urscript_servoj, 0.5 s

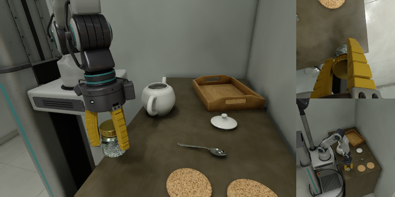R joints 41 33 137 7 -41, 290 -201 95, 4 -3 -100, 0 -100 3, 62. Torso joints 492. Camera 492 -483 346, -32 86 -40, 95 31 -8
servoj([0.7180, 0.5766, 2.3916, 0.1211, -0.7177])
rq_move(98)
set_torso([0.492])

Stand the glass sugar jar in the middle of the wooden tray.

servoj([0.7156, 0.5388, 2.3900, 0.1619, -0.7154])
rq_move(123)
